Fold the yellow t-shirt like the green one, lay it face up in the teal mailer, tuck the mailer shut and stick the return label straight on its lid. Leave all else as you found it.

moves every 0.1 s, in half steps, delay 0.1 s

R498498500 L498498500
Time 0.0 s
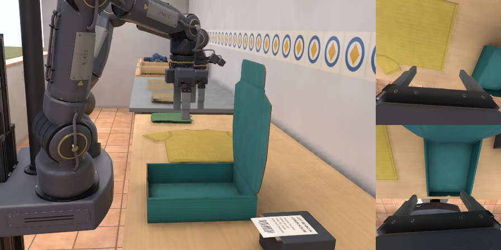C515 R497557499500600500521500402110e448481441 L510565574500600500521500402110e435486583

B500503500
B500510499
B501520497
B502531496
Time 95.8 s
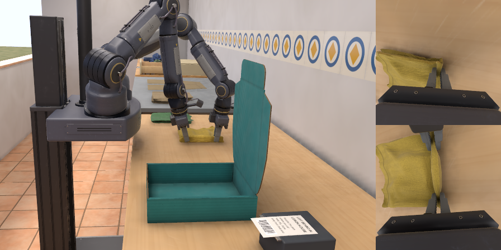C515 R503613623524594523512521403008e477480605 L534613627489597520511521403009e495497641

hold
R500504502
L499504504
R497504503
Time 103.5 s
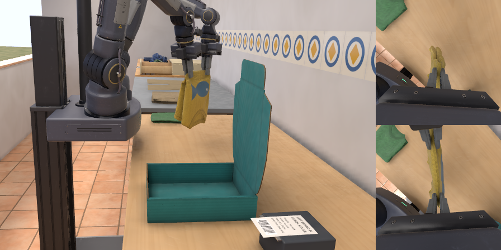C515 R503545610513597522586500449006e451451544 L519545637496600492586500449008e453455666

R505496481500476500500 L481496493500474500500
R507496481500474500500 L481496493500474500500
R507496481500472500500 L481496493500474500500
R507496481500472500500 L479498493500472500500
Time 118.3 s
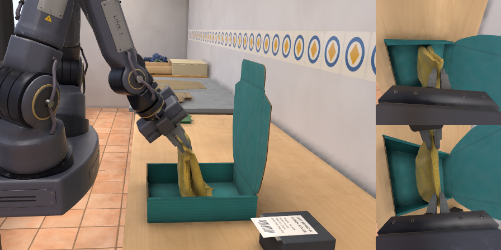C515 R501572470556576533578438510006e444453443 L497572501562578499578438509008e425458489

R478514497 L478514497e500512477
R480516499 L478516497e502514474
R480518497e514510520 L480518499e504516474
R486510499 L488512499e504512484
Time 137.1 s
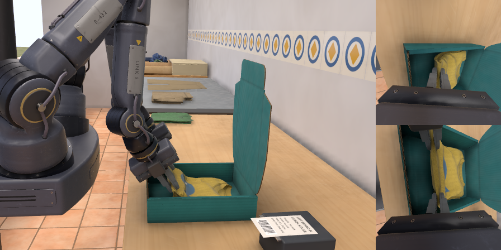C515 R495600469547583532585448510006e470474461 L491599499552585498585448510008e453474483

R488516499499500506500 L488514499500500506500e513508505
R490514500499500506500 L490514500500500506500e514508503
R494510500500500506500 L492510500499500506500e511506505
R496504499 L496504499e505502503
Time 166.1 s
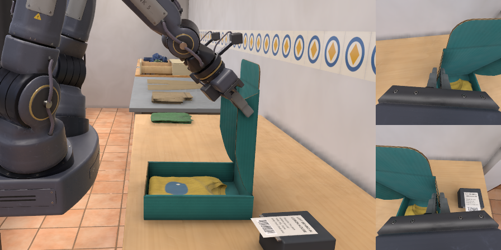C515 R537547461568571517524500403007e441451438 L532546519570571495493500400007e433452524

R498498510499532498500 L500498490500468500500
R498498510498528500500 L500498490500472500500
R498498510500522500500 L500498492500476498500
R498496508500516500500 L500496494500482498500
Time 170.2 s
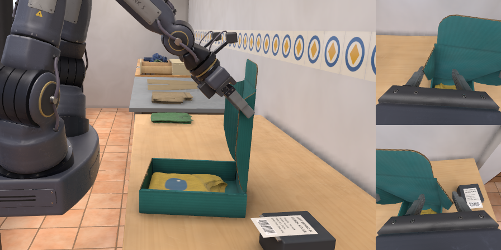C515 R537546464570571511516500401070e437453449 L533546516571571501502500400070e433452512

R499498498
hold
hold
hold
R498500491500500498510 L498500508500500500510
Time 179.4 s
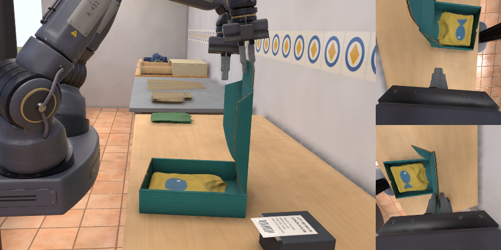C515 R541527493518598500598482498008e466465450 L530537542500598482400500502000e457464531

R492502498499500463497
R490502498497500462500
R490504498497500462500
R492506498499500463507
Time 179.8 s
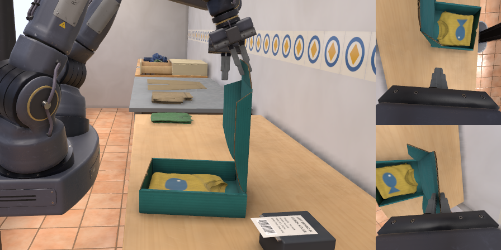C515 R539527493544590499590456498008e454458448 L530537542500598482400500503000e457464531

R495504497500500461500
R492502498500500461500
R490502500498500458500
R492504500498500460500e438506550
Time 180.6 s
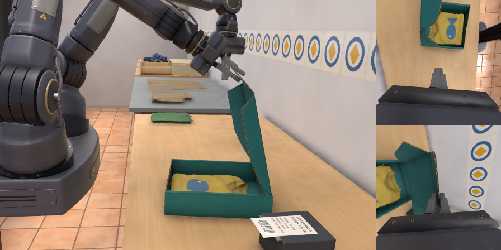C515 R537530493586551498551414499008e422461470 L530537542500598483400500503000e457464531

R496506499498502467500
R499502498498500475500
R499500498500500485500
hold
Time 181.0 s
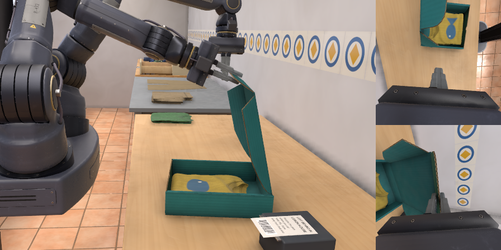C515 R536531493594535498535406500009e408481490 L530538542500598482400500502000e457464531

hold
hold
hold
Re505496497
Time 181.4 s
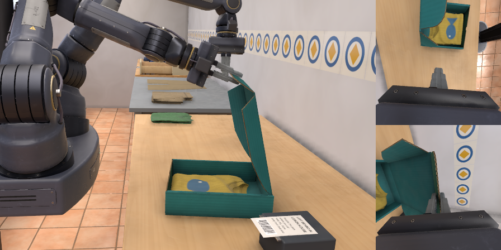C515 R536531493594535498535406499008e408481490 L530537542500598482400500503000e457464531

hold
Re511484490
hold
Re520470478
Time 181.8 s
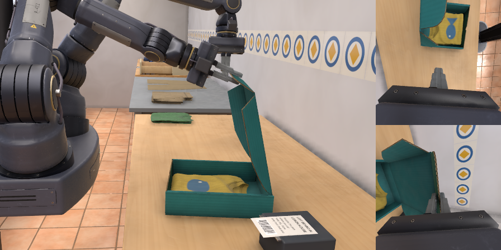C515 R536531493594535498535406500008e409479488 L530537542500598482400500502000e457464531

Re530458464
R500498498e538452456
Re543452451
Re550454447
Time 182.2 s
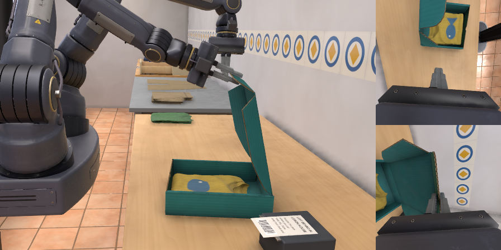C515 R536531493594534498534406500008e415470481 L530538542500598482400500502000e457464531

R499498498500500500504e553458445
R498502500500500498500e537476466
R496506499501500496500
R498506500500500494500
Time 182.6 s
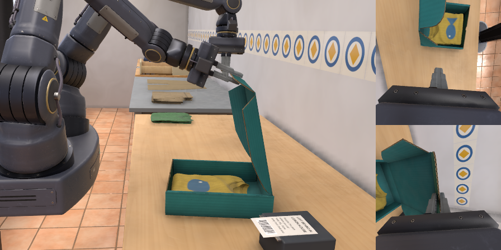C515 R536531493594533498533406499008e425462470 L530538542500598482400500503000e457464531

R504504499500500492500
R511502499500498492500
R515502498500500492500
R522502495500500490500
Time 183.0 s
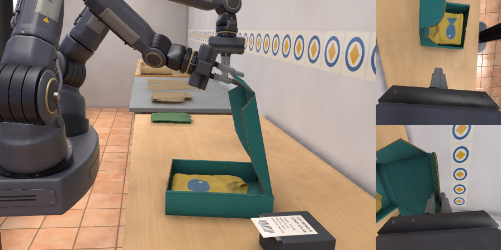C515 R538531493596528498528404500013e425463473 L530537542500598482400500502000e457464531

R526502496500500490500
R526502496499500489500
R528502495499500487500
R526504496500502485500
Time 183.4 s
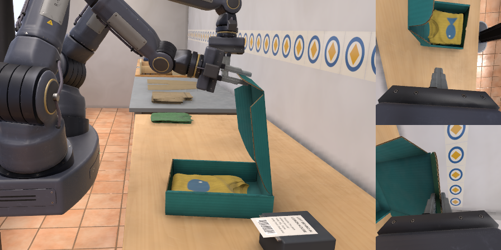C515 R543531493598520498520402500013e428466476 L530537542500598482400500502000e457464531

R520506495500502484500
R516508496499500479500e517540539
R509508496500500475500
R505510497499500473500
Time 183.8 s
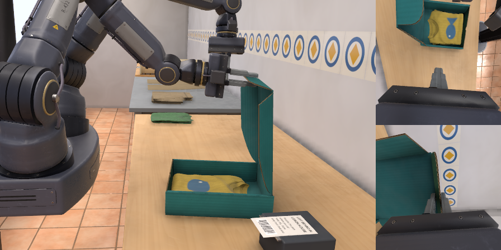C515 R547531493600506498506400500013e433472482 L530537542500598482400500502000e457464531

R503510497499500471500
R501510496499500471500
R499510498499500471500
R499508498499500471500
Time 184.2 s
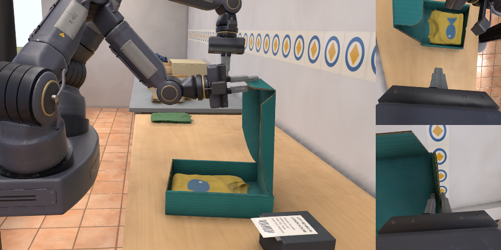C515 R548533493599485498485401500013e436483491 L530537542500598482400500502000e457464531

R499508496499500473500
R499506496499500481500
hold
hold
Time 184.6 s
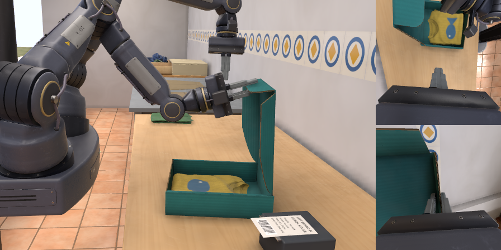C515 R548534493595469498469405501012e439494497 L530538542500598482400500502000e457464531

R501504496500502485500
R501506496501502473500e528558519
R503510497500500467500
R501508496498500467500
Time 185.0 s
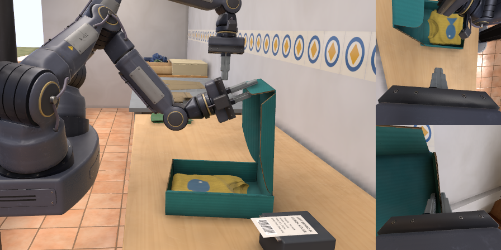C515 R548534493591458498458409501013e441500500 L530537542500598482400500502000e457464531

R500510498498500467500
R500508498500500467500e542568504
R501508496499500471500e539558500
R501508496498500475500e533556498
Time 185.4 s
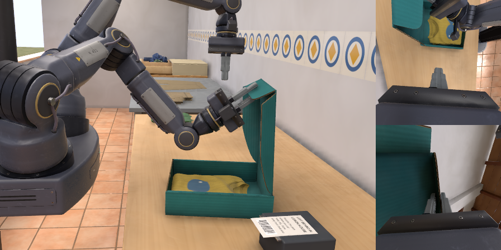C515 R549536493577436499436423501012e451517502 L530537542500598482400500502000e457464531

R501506496499502481500e521544499
R499504496499502487500
R499502498500500494500
hold
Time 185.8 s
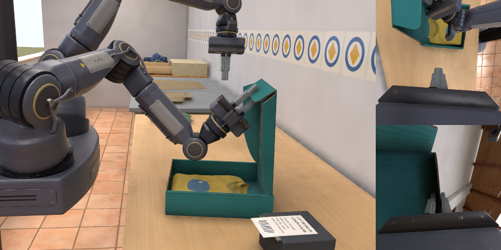C515 R549537493570428499428430502012e453522502 L530537542500598482400500502000e457464531

hold
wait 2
R497498497501500513500
R495496497501500527500
R493492496501502535500
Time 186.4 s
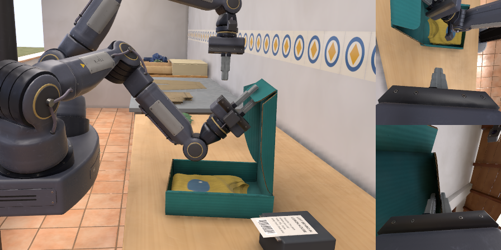C515 R550537493572430499430428501012e453521502 L531538542500598482400500502000e457464531

R495492497501502537500
R497492497501500537500
R497492497501500537503
R497492497501500537500
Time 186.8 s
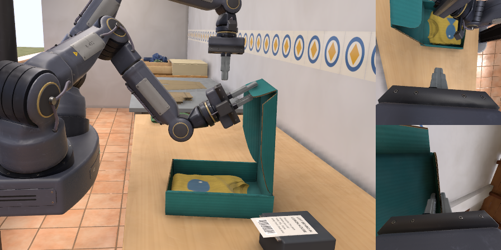C515 R549535493588452498452412501012e445505500 L530537542500598482400500503000e457464531

R497494497501500537506
R497494497501500537500
R497494497501500537503
R499494498501500537500
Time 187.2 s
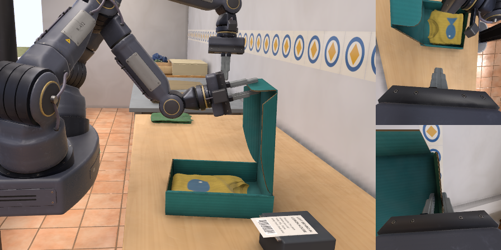C515 R548534493598482498482402501022e439483491 L530538542500598482400500503000e457464531

R499494498501500537504
R497496497503500538500
R497494497501500537504
R499494496501502537500
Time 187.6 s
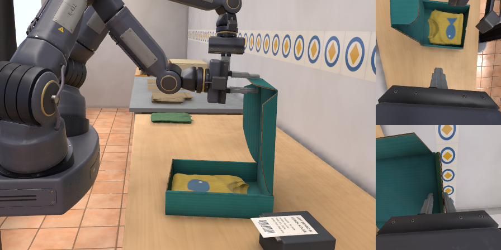C515 R548533493600506498506400500026e437472482 L530538542500598482400500503000e457464531

R499494496501502537504e490466458
R497494497501500535500
R494492499500498531500
R481484495501498527500
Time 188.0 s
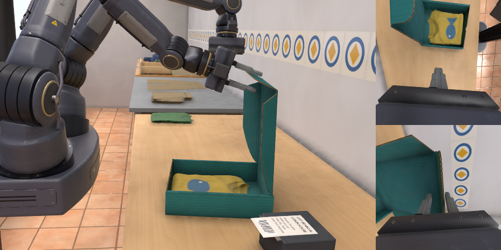C515 R548533493595532497532405499034e435464472 L530538542500598482400500503000e457464531

R463476491501500521500
R454472486500500516500
R452472486500500516497
R454472484500500516500
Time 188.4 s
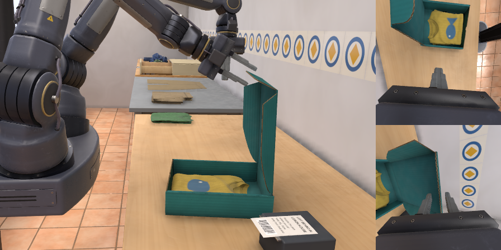C515 R542528492588548498547412499034e435456458 L530537542500598482400500503000e457464531

R456472487500500516500
R454472486500500516496
R458474487500500516500
R473484491500500510500
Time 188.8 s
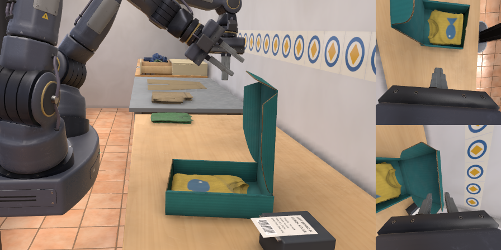C515 R532522489581558499558419499030e433451443 L530537542500598482400500502000e457464531

R488492497
hold
hold
hold
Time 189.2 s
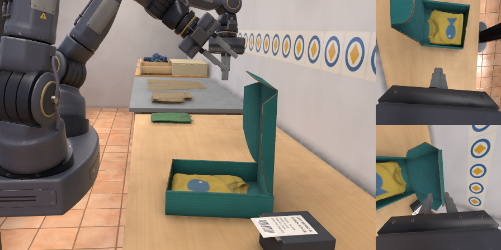C515 R529520488579562499562421499030e433450438 L530537542500598482400500502000e457464531

hold
R501500480500500506497 L503500497
R502500459502500515495 L508502494
R504500450505498520500 L512504493
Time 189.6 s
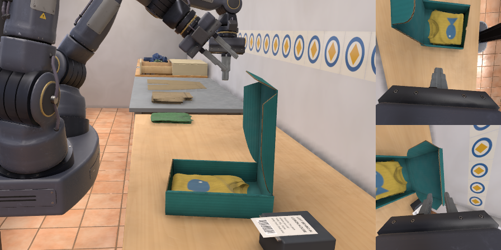C515 R529520486577564499564423499030e434450437 L531538542500598482400500502000e457464531

R503500453505498520500 L512502493
R505502456504498517500 L512502495
R504502460504498517495 L509504496
R506502458503498519500 L511504497
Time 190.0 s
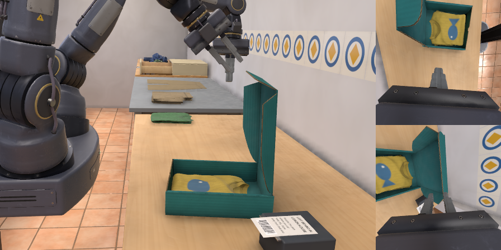C515 R530521476567574502574433497020e437449426 L534539541499598483400500503000e460466530

R506504460503498519500 L512502495
R507506463504498517500 L512502495
R507504465504498517495 L512504495
R509504465503498519500 L510504494
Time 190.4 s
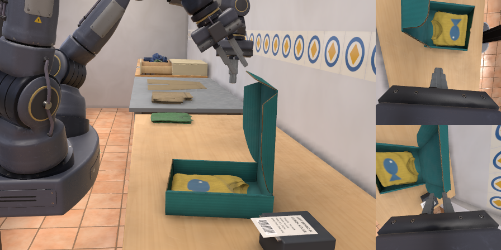C515 R532522468556583505583444497015e439450420 L537540540499598483400500502000e462468530

R508506467503498519497 L512502495
R510508469503498519500 L512502495e516512492
R510508469504498517500 L512504495500502500500
R509510471504498517500 L510504494
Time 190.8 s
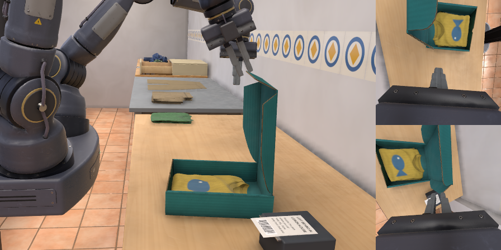C515 R535524461543590508590457497012e443451417 L540541539499598483400500503000e465470529

R511512474504498517497 L510504494
R513516474503500519500 L512502495
R515520475503500519500 L511502497
R514524477504500517500 L511504497
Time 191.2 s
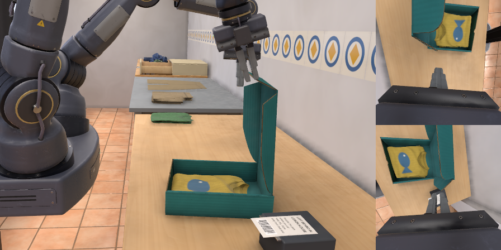C515 R538527456530595511595470496007e449452417 L543542538499598483400500503000e467473528

R514528479504500517500 L510504494
R516532477504500517500 L510502494
R518534478504498517492 L512502495
R519536480503498519500 L512504495
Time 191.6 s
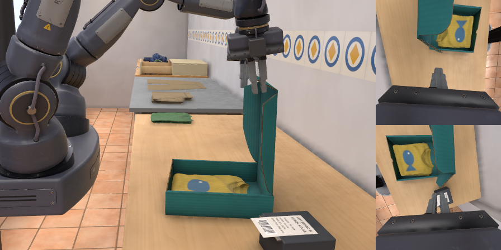C515 R542533451518597514598483496007e457456419 L545543537499598483400500503000e470475528

R521538483503500519500 L511504497
R521540483504500517500 L511502497
R518538486504500516500 L509502496
R510524492501500511500 L505500497
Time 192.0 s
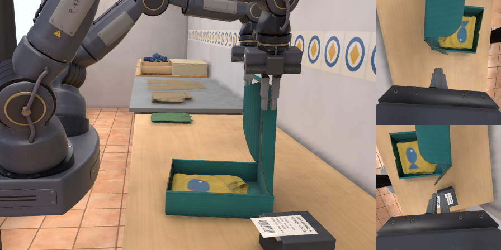C515 R546542447504598517600497496007e468462420 L549543536499598483400500503000e472478528

hold
L496498499
hold
hold
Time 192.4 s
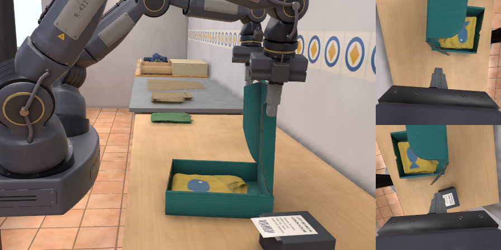C515 R547544447500598517600500496000e473465421 L549544536499598483400500503000e473479528

hold
R498498500
hold
R498496501 L496498501
L495498503
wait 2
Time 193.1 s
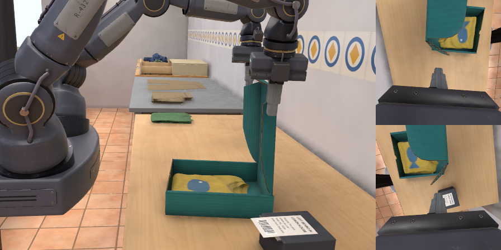C515 R547544447500599517600500496000e472465421 L549544536499598483400500503000e473479528

hold
R497502505 L499502489
R496504509 L499504481
R495504511500498500500 L500506477
R495504511 L501504478
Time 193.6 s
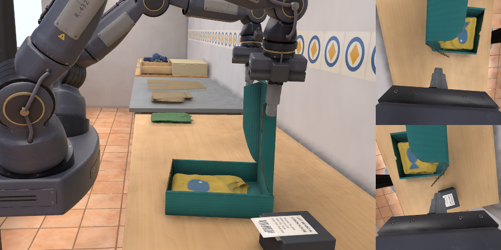C515 R547544448501599517600500496000e473465421 L549544534499598483400500503000e473479527

R495506513 L501506478
R497506514 L499504479500498500500
R497502514 L494502482
R497500514e502502515 L491500485
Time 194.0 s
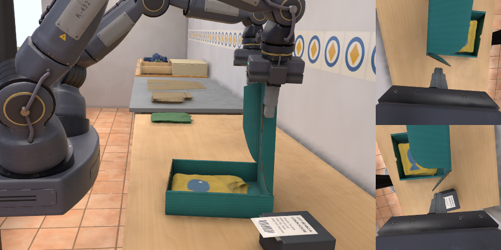C515 R547546450500599517600500497000e473465422 L550546530499598483400500503000e473479525

R493498513 L491498487
R491500512 L492498490
R489498510 L493498488
R489498510 L493500488
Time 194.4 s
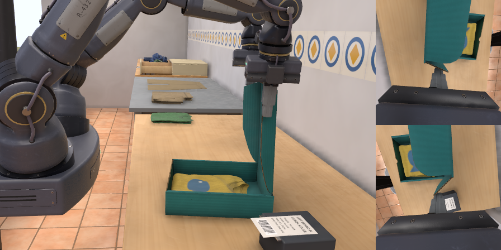C515 R546546453500599517600500497000e472464424 L548546526499598483400500502000e472477524

R491498512 L493500486
R490498514 L495498486
R490498514 L497498489
R490498514 L496498491
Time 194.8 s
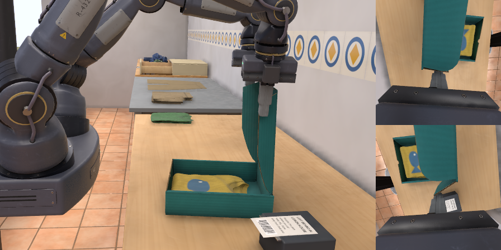C515 R544546456500599517600500497000e471464425 L548546524499599483400500502000e471476522

R492498516 L496498493
R494498517 L498498493
R496498517
R496498517
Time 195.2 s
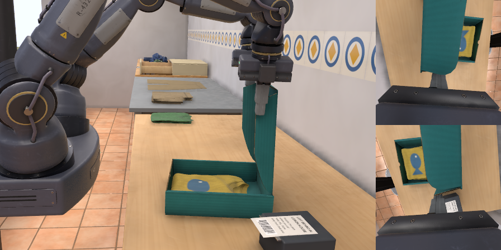C515 R543546459500599517600500497000e471464426 L548546522499599483400500502000e471476522

R496500517
R496500516 L496500499
R498498510
R499498506
